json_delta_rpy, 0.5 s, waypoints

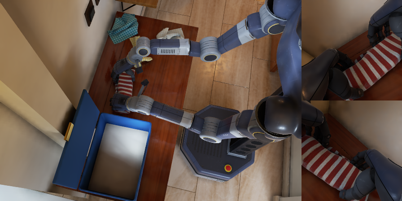R 647 -18 21, -10 17 -98, 95 32 -4, 66, tips 16 -1 124, 21 84 125, 5 78 126, -13 75 122, -28 70 109. L 625 100 26, 9 -19 -98, -99 5 -10, 52, tips 16 -1 124, 21 -70 126, 4 -67 126, -13 -64 122, -28 -59 110. Base. Camera 402 538 1233, 7 -37 -93, -97 -23 2

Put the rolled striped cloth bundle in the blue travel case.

{"right": {"position": {"x": 0.1, "y": -0.3, "z": -0.3}, "rotation": {"roll": 0.0, "pitch": 0.2, "yaw": -0.2}, "grip": 0.51, "thumb": {"thumb_x": 0.6, "thumb_y": 29.3, "thumb_z": -1.7}, "index": {"index_x": 0.0, "index_y": -12.9, "index_z": -1.0}, "middle": {"middle_x": 0.0, "middle_y": -6.9, "middle_z": -2.3}, "ring": {"ring_x": 0.0, "ring_y": -1.7, "ring_z": -1.6}, "little": {"little_x": 0.2, "little_y": 7.3, "little_z": -0.2}}, "left": {"position": {"x": -1.2, "y": 0.3, "z": -1.0}, "rotation": {"roll": 0.0, "pitch": 0.1, "yaw": 0.0}, "grip": 0.36, "thumb": {"thumb_x": 0.4, "thumb_y": -30.5, "thumb_z": -2.8}, "index": {"index_x": -0.8, "index_y": 15.2, "index_z": -4.2}, "middle": {"middle_x": 0.0, "middle_y": 8.0, "middle_z": -3.3}, "ring": {"ring_x": 0.1, "ring_y": 4.0, "ring_z": -0.4}, "little": {"little_x": 0.0, "little_y": -3.9, "little_z": 0.0}}, "base": {"forward": -0.1, "left": 0.2, "turn_left": 0.0}}
